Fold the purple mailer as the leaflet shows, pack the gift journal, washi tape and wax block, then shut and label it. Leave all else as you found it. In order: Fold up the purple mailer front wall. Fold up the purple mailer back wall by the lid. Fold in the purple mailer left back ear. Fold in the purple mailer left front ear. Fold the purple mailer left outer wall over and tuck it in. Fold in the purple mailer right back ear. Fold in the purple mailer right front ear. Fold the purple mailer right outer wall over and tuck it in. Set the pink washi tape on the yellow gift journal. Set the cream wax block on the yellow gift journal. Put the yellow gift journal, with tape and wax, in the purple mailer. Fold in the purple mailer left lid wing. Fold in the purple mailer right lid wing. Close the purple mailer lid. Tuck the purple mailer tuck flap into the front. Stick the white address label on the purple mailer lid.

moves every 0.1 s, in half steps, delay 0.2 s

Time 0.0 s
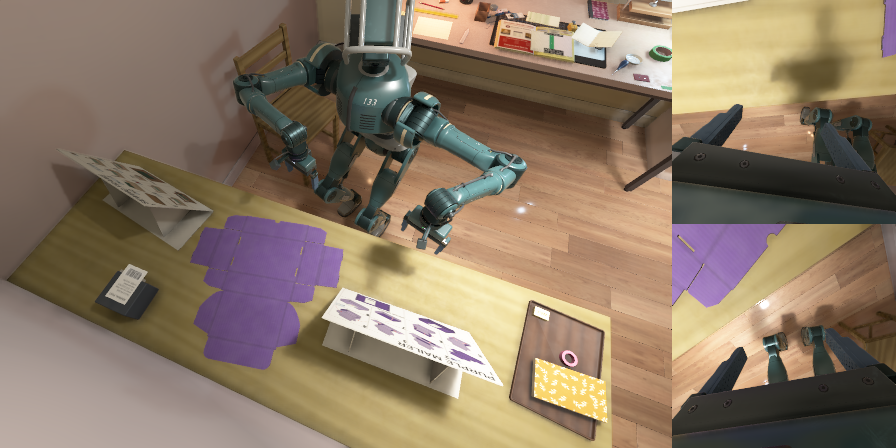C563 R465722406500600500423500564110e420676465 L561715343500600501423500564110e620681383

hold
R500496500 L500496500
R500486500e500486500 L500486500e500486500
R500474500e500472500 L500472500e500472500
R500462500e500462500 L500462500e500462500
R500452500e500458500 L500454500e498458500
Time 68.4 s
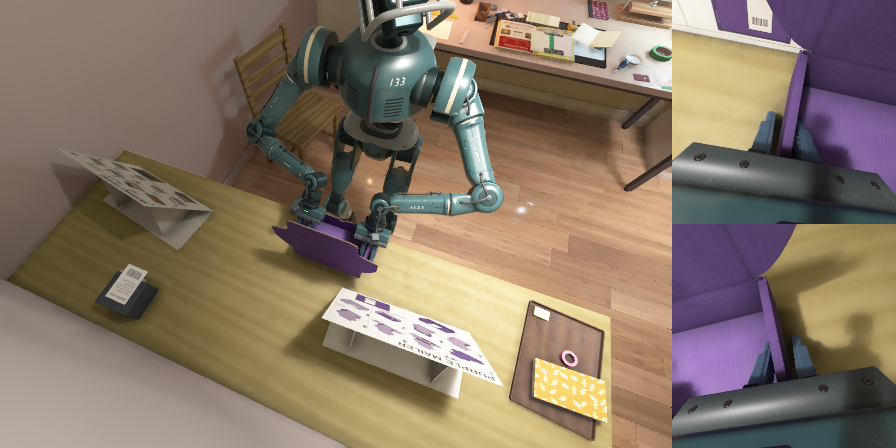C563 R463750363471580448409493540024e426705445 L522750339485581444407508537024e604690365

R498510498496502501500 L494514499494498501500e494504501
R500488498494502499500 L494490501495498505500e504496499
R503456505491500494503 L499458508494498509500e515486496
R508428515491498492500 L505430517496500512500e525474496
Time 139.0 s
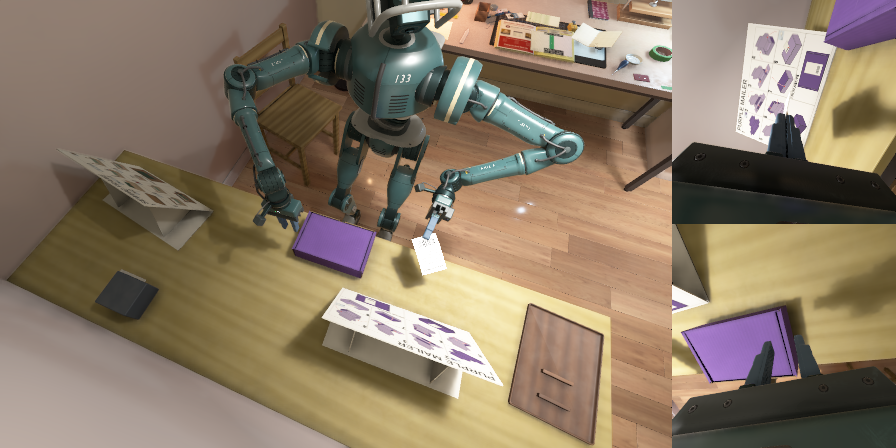C563 R459718356510599487407514534030e429644431 L561715344452517414506599516000e654667394

L375516534501530506500e438574468
L374516536501530504500e433566467
L378514537501530504500e428560470
L378516537501530504500e423556473
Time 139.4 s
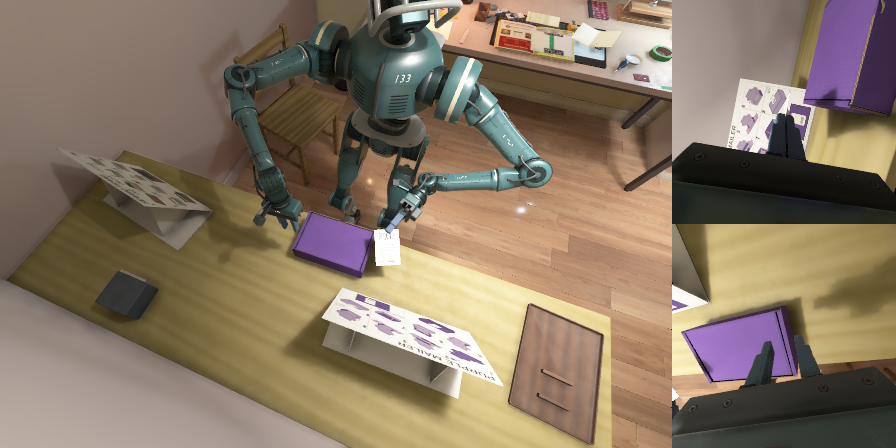C563 R459718356510599487407514534030e429644431 L533718352433514427505599514000e642686386

L379516535501530504500e419548474
L378516537501530504500e414542478
L389516534499526504500e418534482
L432510521500516502500e449518490
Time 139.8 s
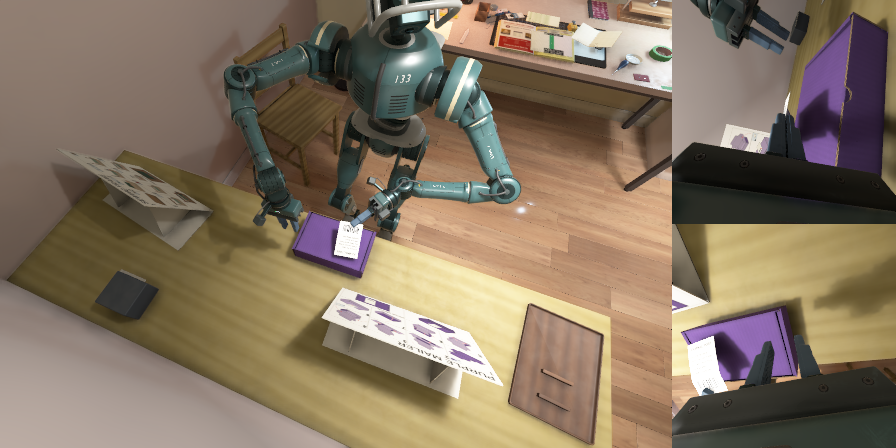C563 R459718356510599487407514534030e429644431 L505721360418511444505599513000e625699380

hold
hold
hold
hold
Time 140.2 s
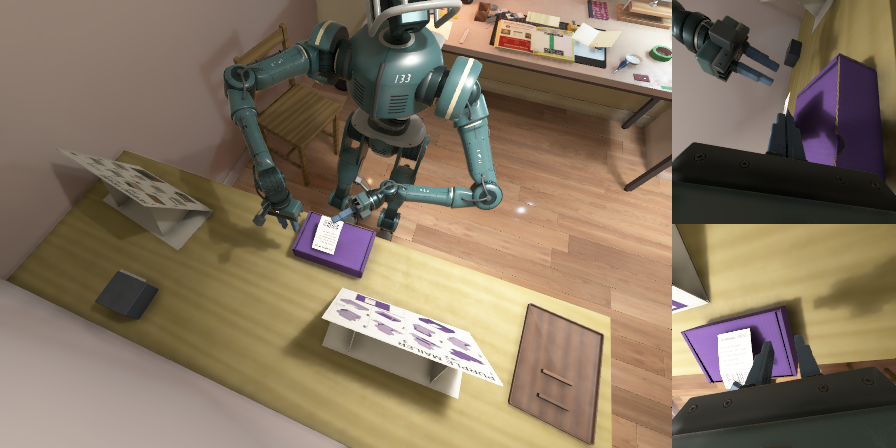C563 R459718356510599487407514534030e429644431 L493723364413510452505599513000e613704378

hold
L500500498521500493500
R505500497500498502494 L498504498539500486500
R529508484499484508500 L500514500537500486500
R557516473498470514493 L502526502528500490500
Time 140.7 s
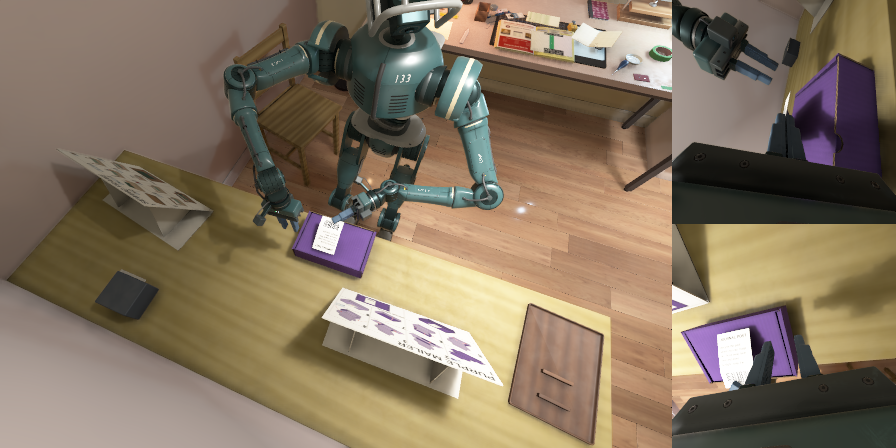C563 R459718356510599487407514534030e429644431 L493723363413515453506598519000e614702376

R570520467497464516500 L502530502524500492500
R568520467497464516500 L502528502522500491500
R568528471498466512500e558512457 L500518502513502494500
R567534473497470506500e555518460 L500506500504500499500
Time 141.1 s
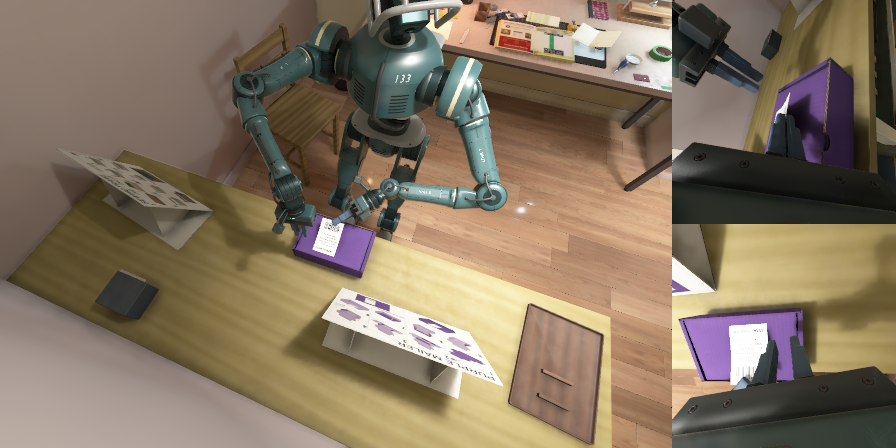C563 R469721351504599487401506515018e437645423 L493728364415533459514590542000e612698373

R565542474498474502500
R560546480500478502497
R536540488
R511532494
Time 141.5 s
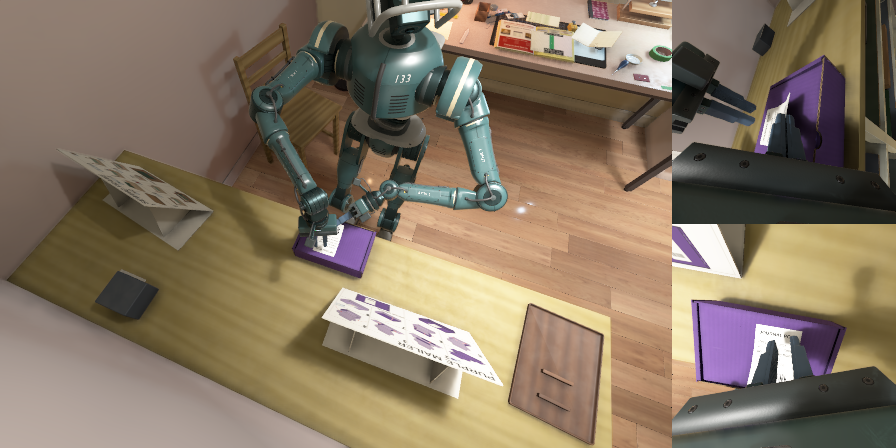C563 R484729345501599486400500492018e449650414 L493730364416537461516587547000e612697372

R500530498
R500528502 L498498502500502500510
R500524502 L498498500500502500508
R500524502 L498498498502500500509
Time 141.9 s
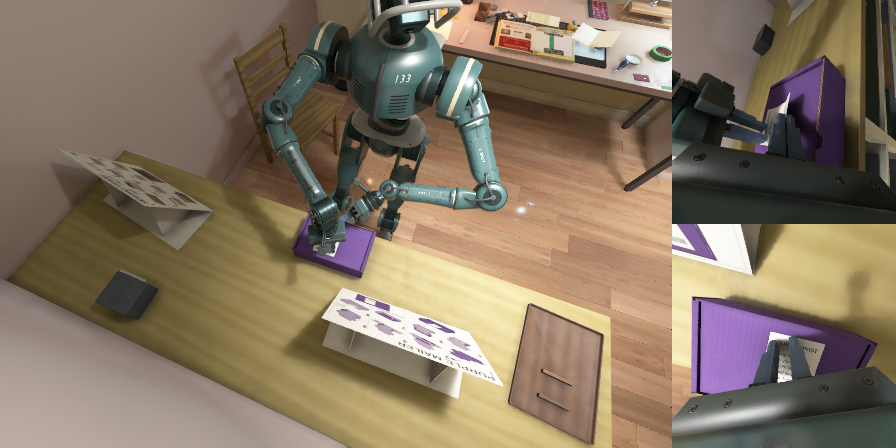C563 R488736343501599486401500487015e454656412 L493730364416537461516587547000e612697372

L499496494
L499496494500500500500
L499498496
L500500498
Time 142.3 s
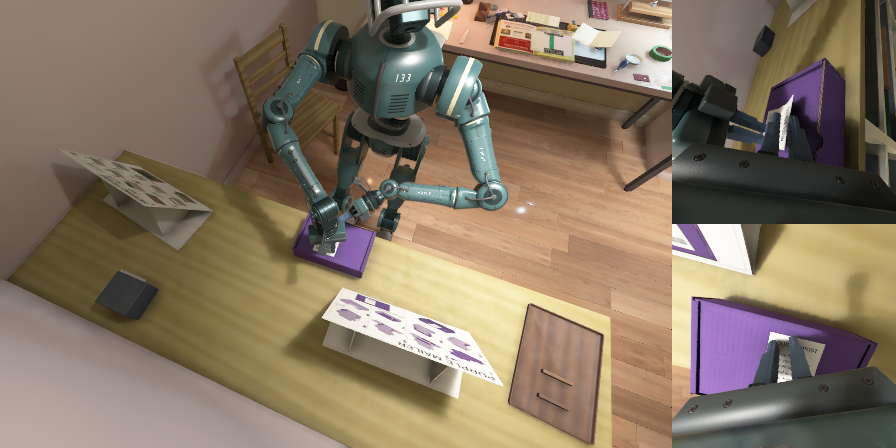C563 R488736343501599486401499487015e454656412 L493729364416537461516587547014e612696371

L512494502
L523490508
L529488511
L535488512500500500507e532482503
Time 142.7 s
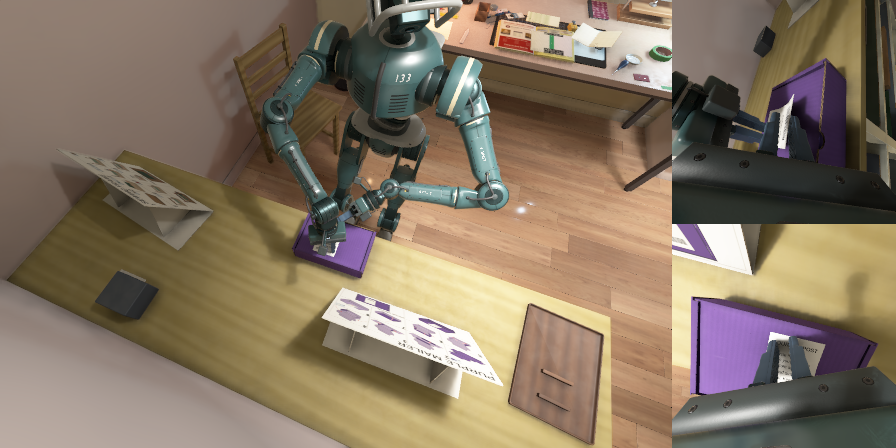C563 R488736343501599486401499487015e454656412 L494728364416537461517587547014e613696371

L554480519
L574474520500500500506
L584482496493496495500
L586494468486492488505
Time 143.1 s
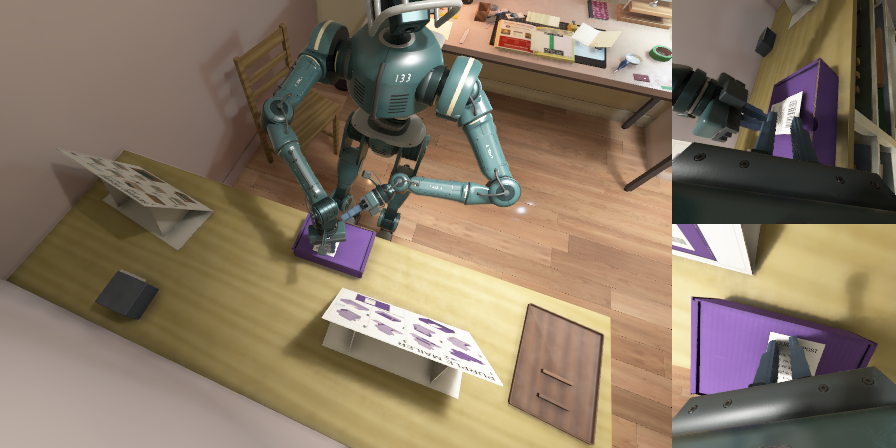C563 R488736343501599486401499487015e454656412 L503724368416537461517587547021e622692373

L587502453484492485500
L589502452484492487505
L589502454484492487500
L587502453484490485505
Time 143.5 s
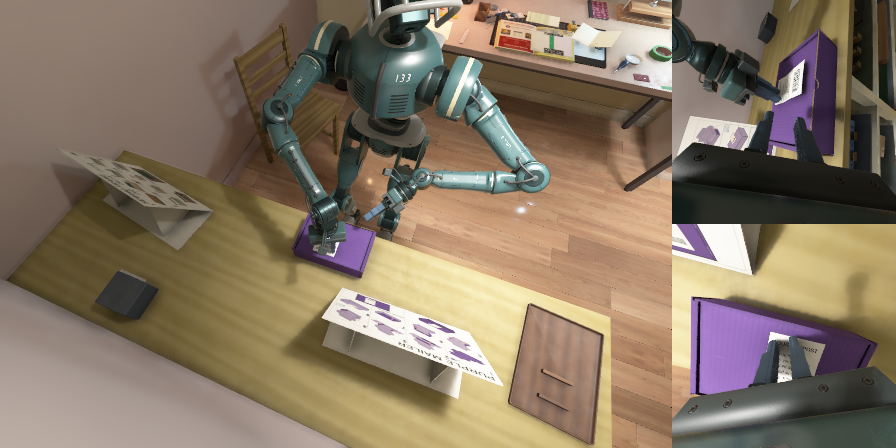C563 R488736343501599486401499487015e454656412 L523722364420539454521589540030e638681380

L589500454482490485500
L582500457484492487500
L549502472491496492500
L516502488
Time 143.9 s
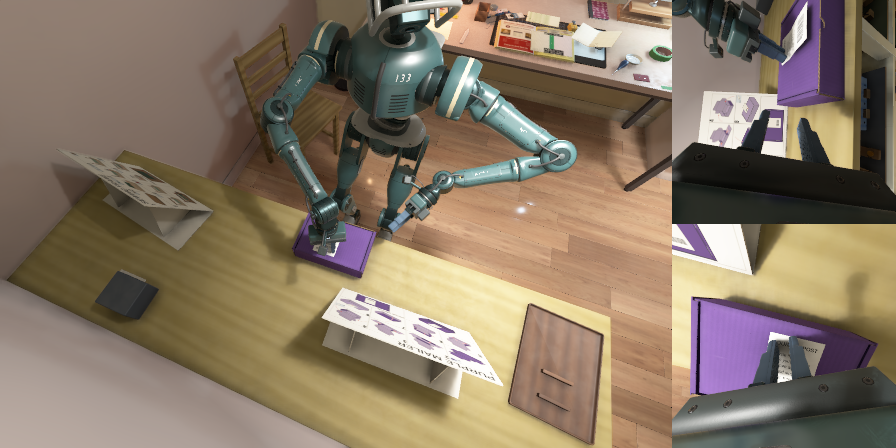C563 R488736343501599486401499487015e454656412 L543721354428541443528591530040e651669389

hold
L499502496
R500522502
R500508502
R498494502500502498500 L498502498
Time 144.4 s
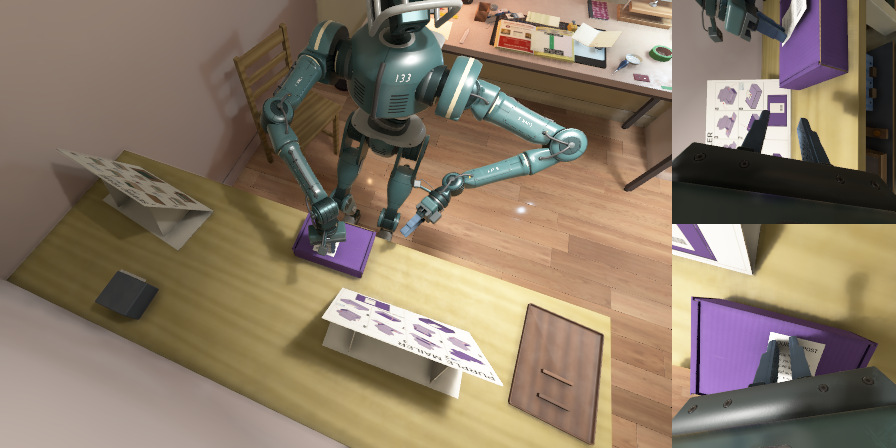C563 R488736343501599486401499487015e454656412 L549721351431541441531591526040e654665392

R487490506500524498500e491482505
R474492508500550498500e491478505
R468498509500560498500
R470502507500558498500
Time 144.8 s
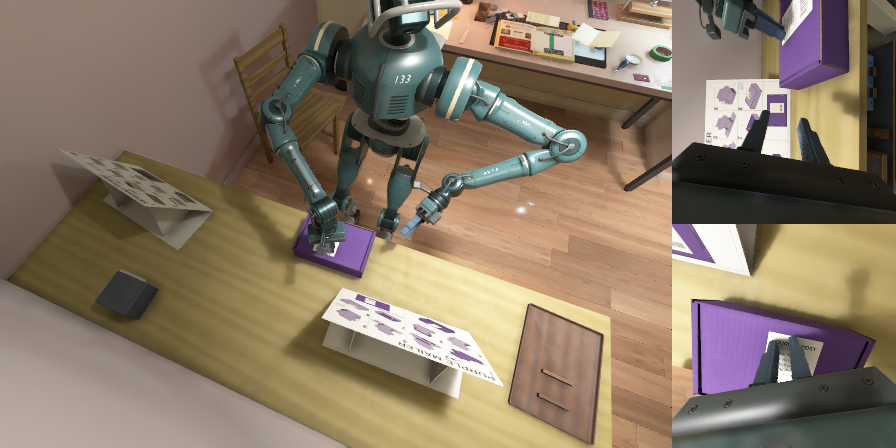C563 R487735343500599486400500494015e453654412 L549721351431541441531591527040e654665392

R481516505500536500500
R493528503
R500524500
hold
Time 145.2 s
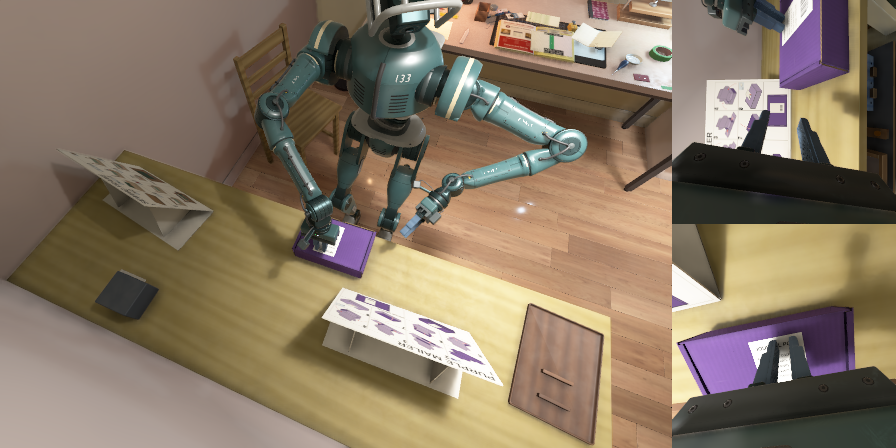C563 R481736345496599487406500533015e451653413 L549721351431541441531591527040e654665392

hold
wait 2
R500522502
R500510502
R503496507
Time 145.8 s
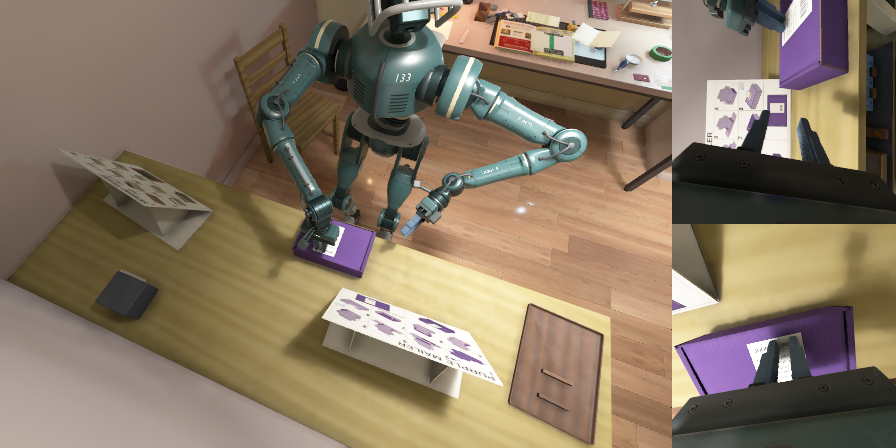C563 R481736345495599486406500533015e451653413 L549721351431541441531591526040e654665392

R512490536
R522492560e473464518
R515512543
R504530515
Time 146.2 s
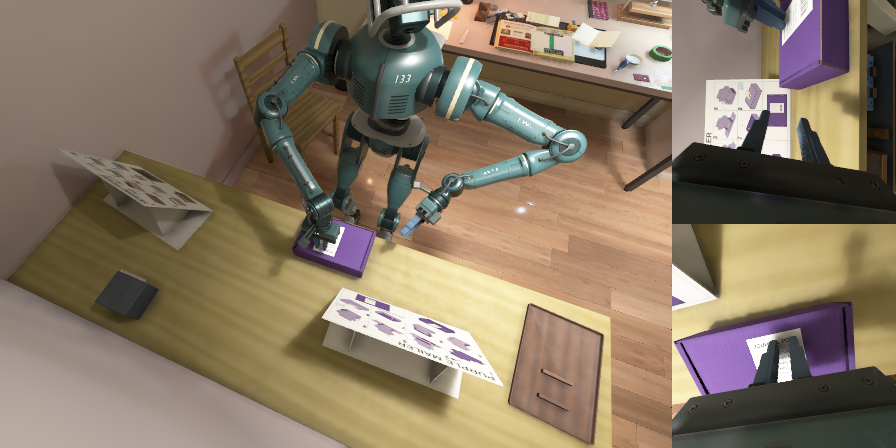C563 R483735348495599487406500533015e449651414 L549722350431541441531591527040e654665392

R502526502
R500522500
hold
hold
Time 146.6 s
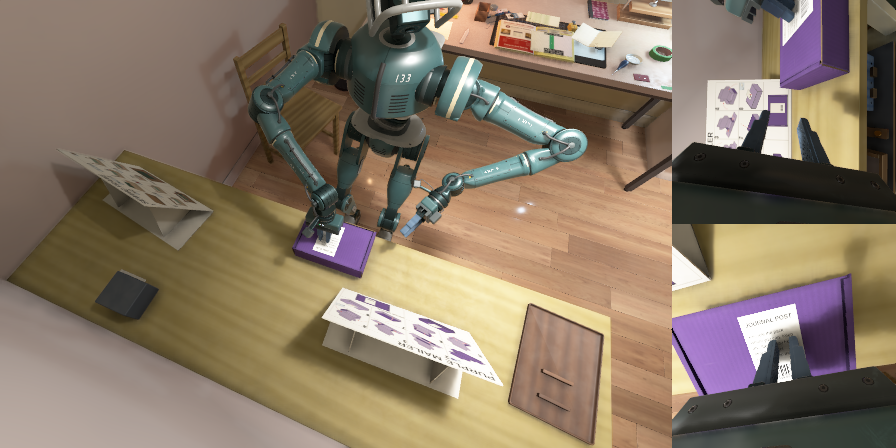C563 R484736354495599486406500533015e447649416 L549721351431541441531591526040e654665392

hold
R500520500
R500508500
R504494499
R524488492
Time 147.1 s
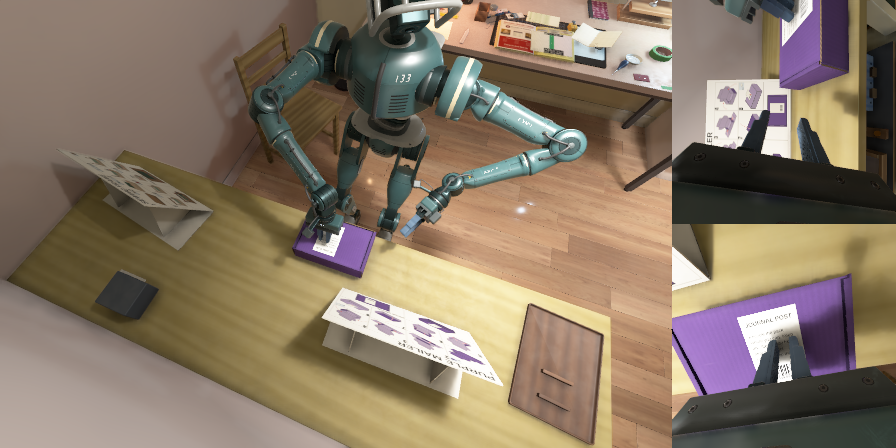C563 R484736354495599486406500533015e447649415 L549721351431541441531591526040e654665392

R541490486
R532512489
R511530496
R500524500
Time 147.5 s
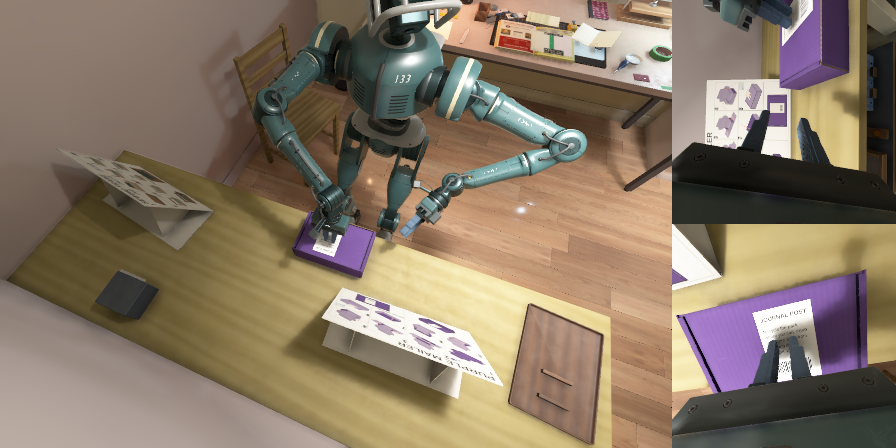C563 R490735352495599487406500533015e450649414 L549721351431541441531591527040e654665392

hold
hold
hold
hold
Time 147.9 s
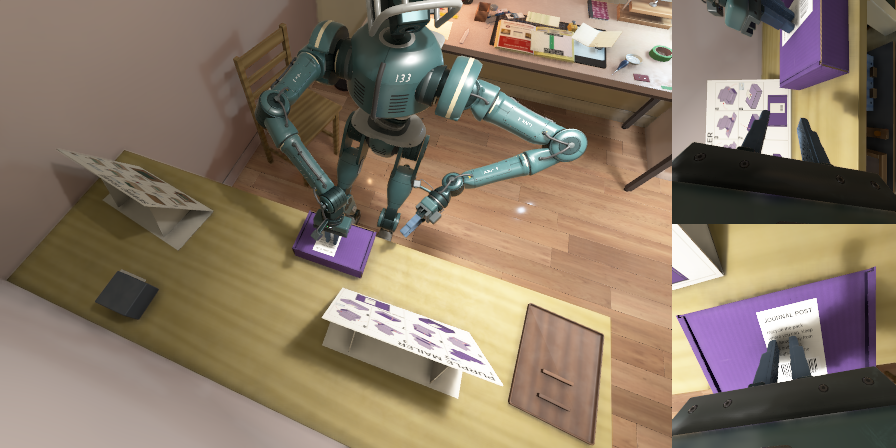C563 R491736352495599486406500533015e452651413 L549721351431541441531591526040e654665392

hold
R500508500
R501494506e500486500
R511490534
R520492560
R515512545
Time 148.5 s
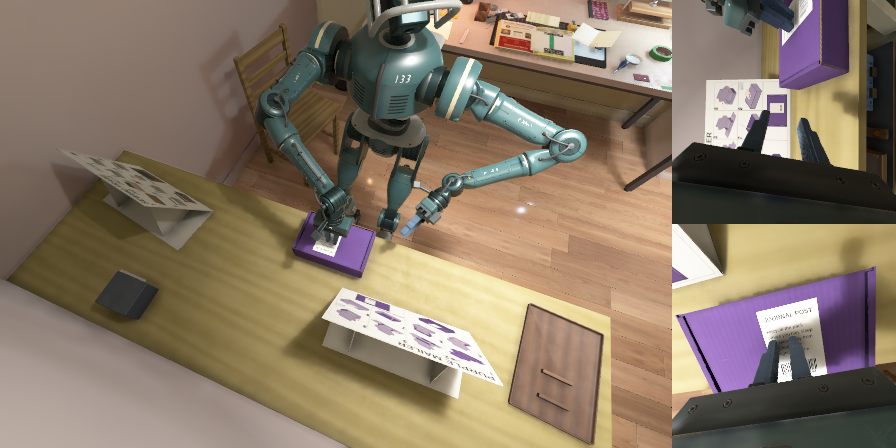C563 R491736352495599487406500533015e452650413 L549722350431541441531591527040e654665392

R504528515
R500524500
R500520500
hold
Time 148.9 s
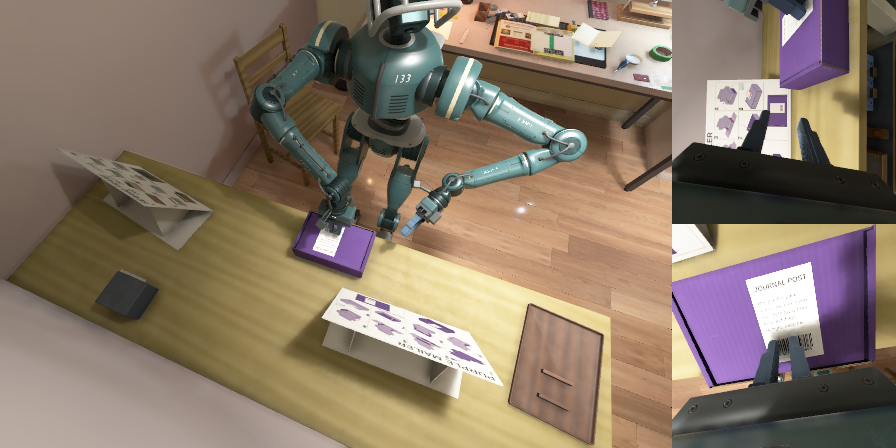C563 R494736361495599486406500533015e449647415 L549721351431541441531591526040e654665392

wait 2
R500518500
R500506500
R496492501
R476486508
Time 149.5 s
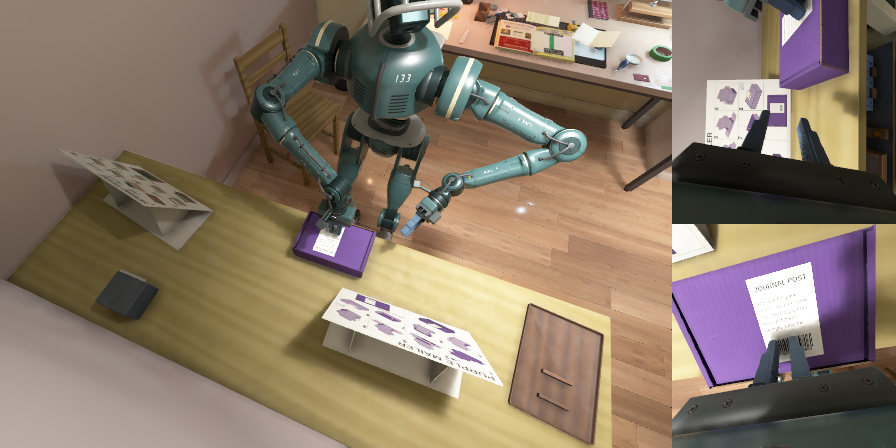C563 R494736361495599486406500533015e449647415 L549721351431541441531591526040e654665392

R459490514e470484519
R470512509
R489530502
R500524498
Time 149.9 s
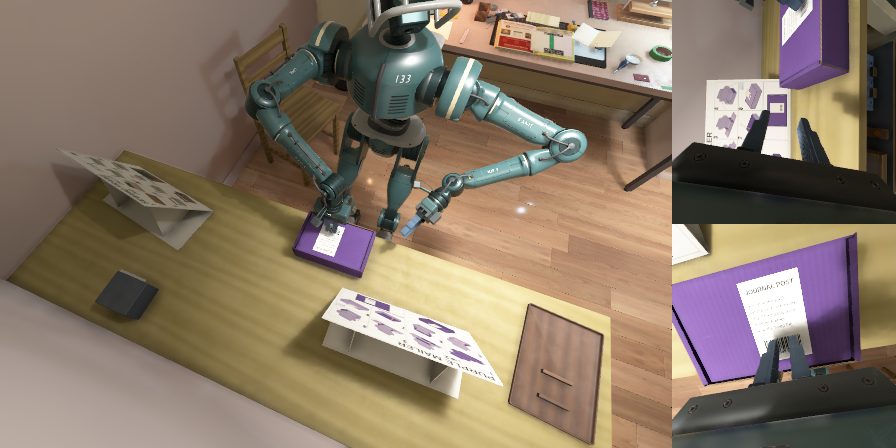C563 R489734363495599487406500533015e445645417 L549721351431541441531591527040e654665392

hold
R500520500
hold
hold
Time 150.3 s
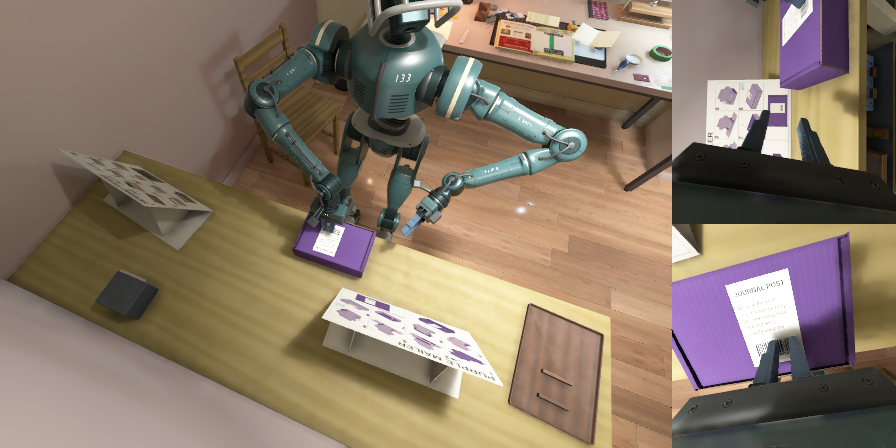C563 R488736363495599486406500533015e445646417 L549721351431541441531591526040e654665392

R500518498
R500502500
R498480500500500500515
R482448499
R464426498498500498516e471458528
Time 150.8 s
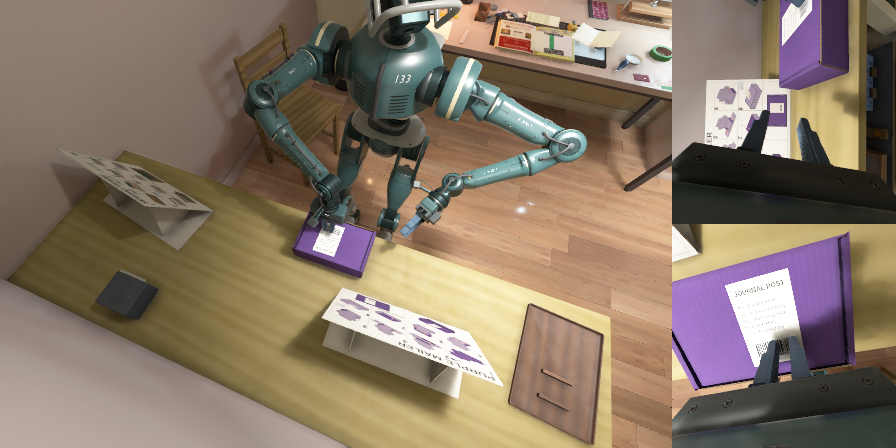C563 R488736363495599487406500533016e444646418 L549722351431541441531591527040e654665392

R446434495499500494500e462470534
R433446489502498490507e455484541
R427450488502498488500
R429450488500500488506
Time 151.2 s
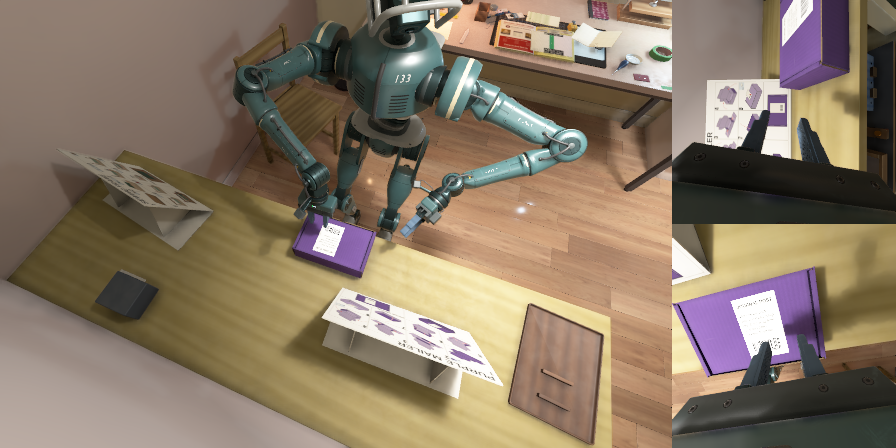C563 R478722362498599487406503533041e438639423 L549721351431541441531591527040e654665392

R429452488500500488500
R433456489500498488500
R459474493
R486492498500500498500
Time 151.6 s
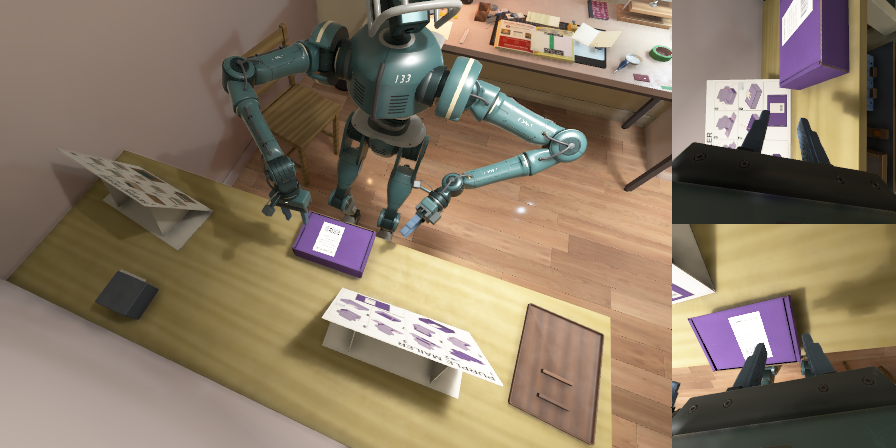C563 R462711359508599487406512532049e429639432 L549721351431541441531591527040e654665392

hold
hold
hold
hold
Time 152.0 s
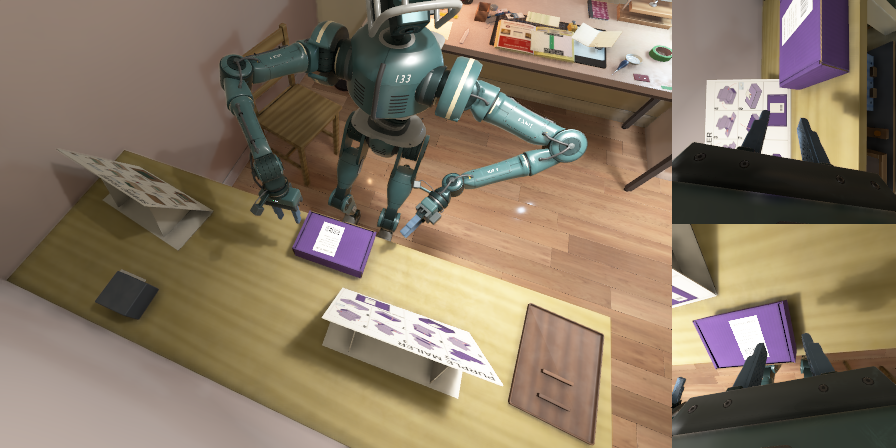C563 R459709359511599487406514532049e427639434 L549721351431541441531591527040e654665392

hold
hold
hold
hold
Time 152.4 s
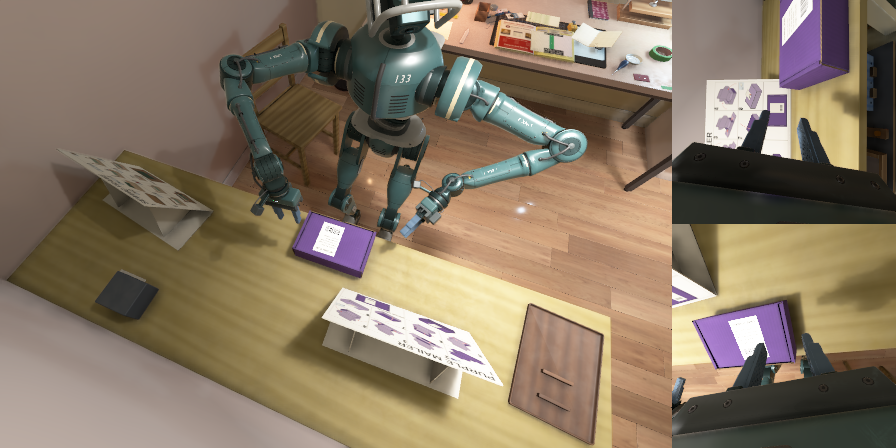C563 R459709359510599487406514532049e427639434 L549721351431541441531591527040e654665392

hold
hold
hold
hold
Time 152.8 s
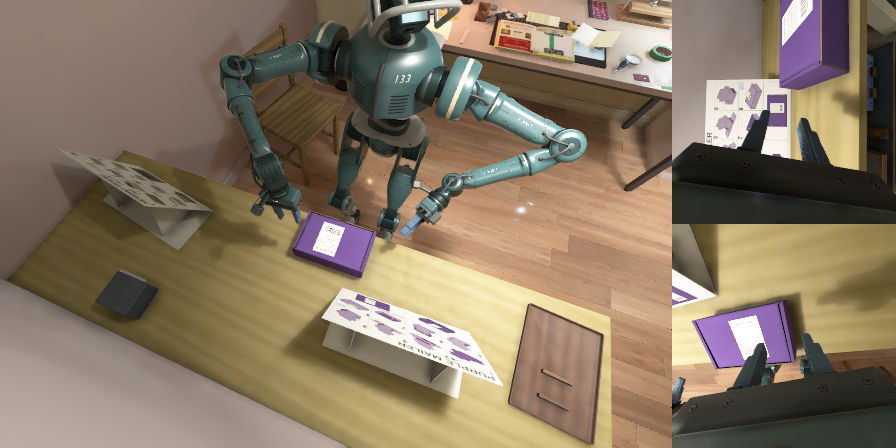C563 R459709359510599487406514532049e427639434 L549721351431541441531591527040e654665392

done
